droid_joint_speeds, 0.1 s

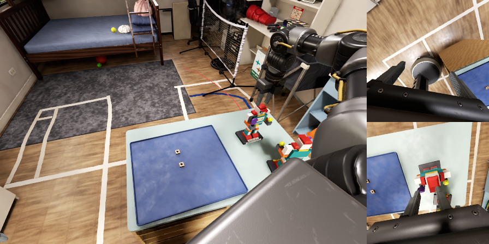R joints 110 73 -123 66 -79 11 -82, 425 -697 275, 0 0 -100, -26 -96 0, 38. L joints 117 48 -125 133 -67 3 -162, 400 320 299, 0 -1 -100, 48 -88 1, 110. Torso joints 801. Base. Camera 118 -45 778, 58 -39 -72, -56 -83 0

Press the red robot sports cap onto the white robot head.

[0.48, 0.18, -0.09, 1.08, -0.29, -0.16, 0.89, 0.65, -0.01, -0.01, 0.00, -0.02, 0.00, 0.01, -0.01, 0.00, 0.000, 0.000, 0.000, 0.00]
